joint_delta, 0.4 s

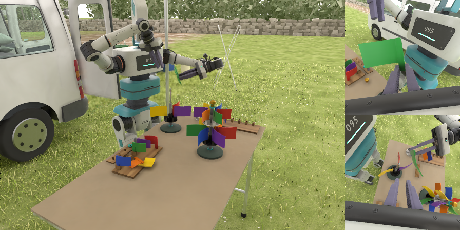R joints 124 47 -84 106 -47 87 -41, 359 -93 1243, 0 45 -89, 94 30 15, 20. L joints 73 40 -63 84 -32 100 -55, 357 84 1143, -67 -67 -32, -74 56 38, 17. Torso joints 401. Base. Camera 1439 -1085 1527, -65 66 -38, 71 70 -1

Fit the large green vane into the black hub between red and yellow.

R506463530621492334631500 L478454494534498550449483 B500500500
